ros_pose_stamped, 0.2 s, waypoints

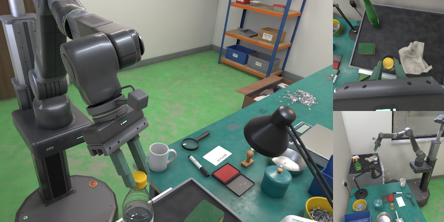R 765 -78 428, 46 13 -88, 27 -96 0, 30. Camera 1061 -291 792, -62 58 -52, 65 76 7
pose: {position: {x: 0.7650, y: -0.0783, z: 0.4281}, orientation: {x: -0.961, y: -0.133, z: -0.242, w: 0.033}}
gripper: {position: 0.0305}

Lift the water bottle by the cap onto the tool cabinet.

pose: {position: {x: 0.7652, y: -0.0783, z: 0.4262}, orientation: {x: -0.961, y: -0.133, z: -0.241, w: 0.033}}
gripper: {position: 0.0465}
